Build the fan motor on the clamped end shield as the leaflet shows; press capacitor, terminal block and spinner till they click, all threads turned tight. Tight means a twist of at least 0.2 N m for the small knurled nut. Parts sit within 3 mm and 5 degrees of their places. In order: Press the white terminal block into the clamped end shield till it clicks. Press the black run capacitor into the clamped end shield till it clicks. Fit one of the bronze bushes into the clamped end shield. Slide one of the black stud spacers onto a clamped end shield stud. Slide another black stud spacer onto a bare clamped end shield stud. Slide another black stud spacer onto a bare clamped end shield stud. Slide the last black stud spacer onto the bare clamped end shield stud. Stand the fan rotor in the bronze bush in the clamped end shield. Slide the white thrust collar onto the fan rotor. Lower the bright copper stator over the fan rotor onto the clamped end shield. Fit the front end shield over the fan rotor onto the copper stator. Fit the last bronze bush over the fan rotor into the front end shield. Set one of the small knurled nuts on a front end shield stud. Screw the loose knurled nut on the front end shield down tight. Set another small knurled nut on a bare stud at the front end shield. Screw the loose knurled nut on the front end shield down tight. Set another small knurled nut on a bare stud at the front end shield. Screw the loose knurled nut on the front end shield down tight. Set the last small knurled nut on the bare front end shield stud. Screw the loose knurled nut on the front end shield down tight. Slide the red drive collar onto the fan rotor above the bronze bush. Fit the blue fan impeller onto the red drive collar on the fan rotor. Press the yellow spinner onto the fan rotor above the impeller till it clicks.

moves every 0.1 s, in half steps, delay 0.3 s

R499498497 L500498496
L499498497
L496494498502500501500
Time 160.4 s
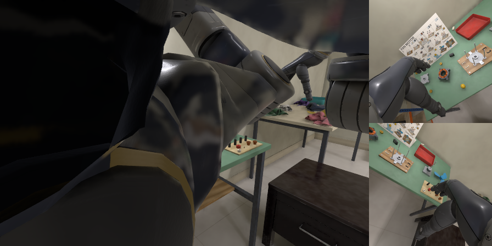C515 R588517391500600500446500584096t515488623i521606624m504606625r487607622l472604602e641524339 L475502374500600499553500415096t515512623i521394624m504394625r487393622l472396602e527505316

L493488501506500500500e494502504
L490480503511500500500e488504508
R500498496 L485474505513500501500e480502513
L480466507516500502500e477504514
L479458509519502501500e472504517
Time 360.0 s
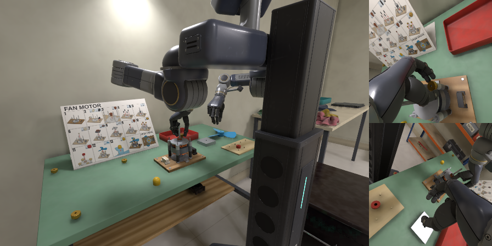C515 R544559475500600500445500416040t515519624i524574625m506574625r490541566l479539559e631502487 L494568449507599491588490453025t515474624i524434625m506434625r490459564l478461558e443496415

hold
L499500497500502500500i500504500m500504500r500500501l501500501
L499498497500504500500
L499498497500506500500m500505500
L499500497500506500500t500499500i500504500m500505500
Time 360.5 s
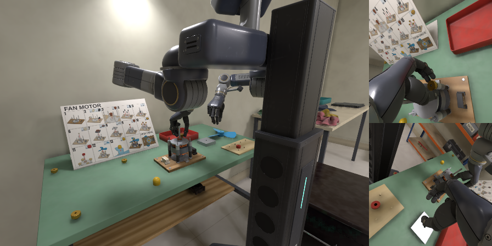C515 R544559475500600500445500416040t515519624i524574625m506574625r490541566l479539559e631502487 L494568449507599490589490455024t515473625i524434625m506434625r490459565l478460558e444496416

L499500497500506500500m500499500e498490495
L500500496501514498500i500504501m500499500
L502500496501552498500t500497499i500499500m500501499
L503500499500592500500t500490498i499503499m500506499r500500499l500500499e456486437
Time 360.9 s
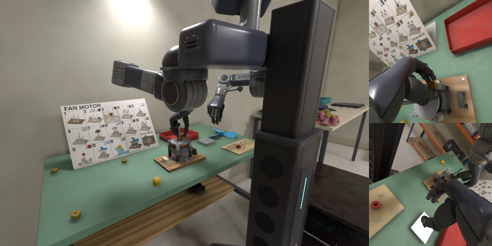C515 R544559475500600500445500416040t515519624i524574625m506574625r490541566l479539559e631502487 L494568449506599490587490452020t515474625i524438625m506438626r490459566l479461559e443496415

L503498497500612500500t501485496i499506497m500508497r500500497l500500497e447482412
L504498495500614500500t501481494i499507497m500509496
L503498497502604501500t500481494i498508497m499510495r500500497l501500497e457494405
L503498497503596499500t499481494m499511495r500500497e475482419
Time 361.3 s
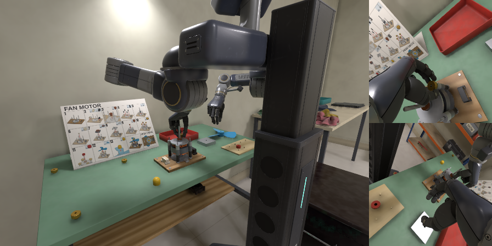C515 R544559475500600500445500416040t515519624i524574625m506574625r490541566l479539559e631502487 L494568449503599488563489423019t516473624i524439625m506438625r490459566l479461559e438493408

L503498497501588498500t498481494l500500498e484474433
L501498498501578498500i499509497r500500497l500500498
L501498498501570498500
L501498498501570498500r500499497l500499498
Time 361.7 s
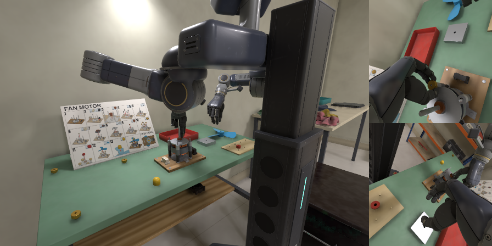C515 R544559475500600500445500416040t515519624i524574625m506574625r490541566l479539559e631502487 L494568449492599489488489401016t518470624i523440625m506439625r490459562l479460556e430490389

L501496498501572498500e481568484
L501496498500572500500
L501498498500576500500t497481494i498508497r499499498l500499498
L499498497500590500500
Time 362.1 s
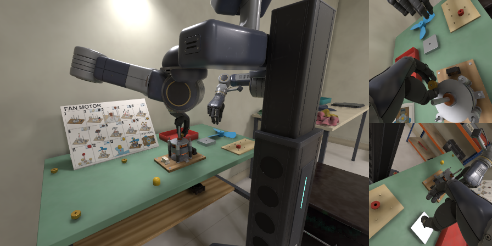C515 R544559475500600500445500416040t515519624i524574625m506574625r490541566l479539559e631502487 L494568449488599495437489423016t517470624i524440625m506439625r491459559l479460553e428491382

L499496497498604499500
L499498497498612499500e522536574
L499498497500616500500t496482494r500499500
L498498499499616502500e536508586
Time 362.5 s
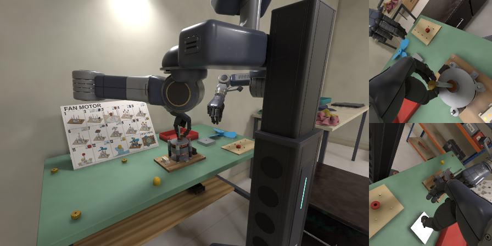C515 R544559475500600500445500416040t515519624i524574625m506574625r490541566l479539559e631502487 L494568448488599503405489472016t517470624i524440625m506439625r490458556l478459551e426507384

L498498499497612501500e543494586
L500496500497572501500
L500496500500526500500
L500496500500506500500
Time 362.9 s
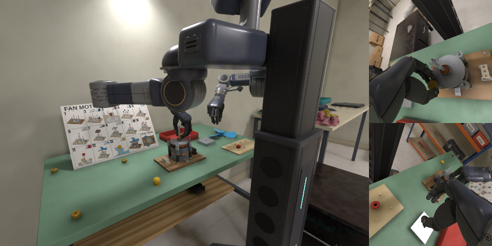C515 R544559475500600500445500416040t515519624i524574625m506574625r490541566l479539559e631502487 L494568448494599511417489554016t517470624i523439625m506439625r490457556l478459551e432513399

Lt495483494
hold
hold
L503496499502496501500t497486496i499507498m500510496
